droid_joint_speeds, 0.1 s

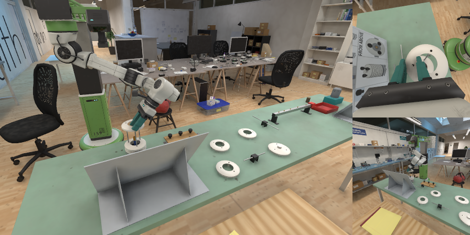R joints -80 65 75 61 -100 -102 -83, 745 295 196, 5 -65 -76, -98 -16 7, 29. Torso joints 507. Base. Camera 1507 280 616, -86 25 -45, 28 96 0

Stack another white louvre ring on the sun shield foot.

[0.03, -0.13, 0.04, -0.15, 0.12, 0.08, 0.18, 1.00, 0.000, 0.000, 0.000, 0.00]
